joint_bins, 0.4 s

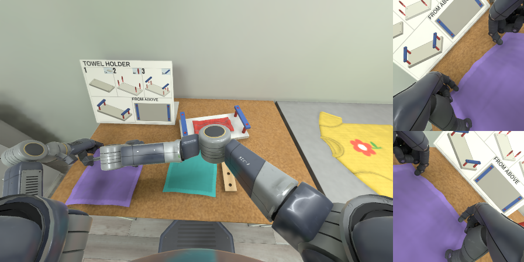R joints -37 72 -84 56 36 -80 85, 393 283 815, -1 -1 -100, 98 21 -1, 43, tips 15 7 124, 15 86 125, 6 44 74, -10 41 66, -21 39 60. L joints 99 46 -69 93 65 -78 -36, 397 469 816, -2 1 -100, -97 25 2, 43, tips 15 -7 124, 14 -86 125, 7 -43 74, -10 -40 66, -22 -39 59. Torso joints 520. Base. Head 0 52. Camera 108 3 1375, 62 0 -79, 0 -100 0

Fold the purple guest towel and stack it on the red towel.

128 128 128 127 128 128 128 103 128 131 128 128 124 128 128 128 128 128 128 128 128 128 128 128 127 128 128 127 129 129 102 128 125 128 129 132 128 128 128 128 128 128 128 128 128 128 128 128 128 128 128 128
